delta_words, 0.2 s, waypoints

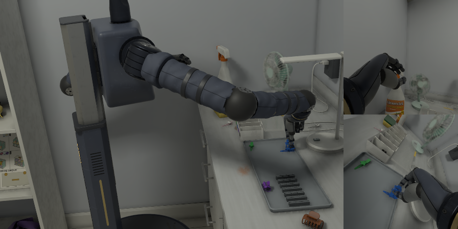R 378 716 1353, 0 100 -1, 3 1 100, 4, tips 15 33 125, 15 60 126, 6 44 72, -10 41 64, -21 39 58. L 28 521 1758, 98 13 -16, -20 86 -48, 15, tips 15 -32 124, 21 -62 125, 4 -62 125, -13 -62 121, -28 -64 109. Base. Camera 753, -3 39 92, 100 8 0

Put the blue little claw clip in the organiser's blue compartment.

R up 13 close 4t500503499i500498499m500500499r500500499l500501499 L right 0 open 1t501500500m500500500l500500500 B500500500
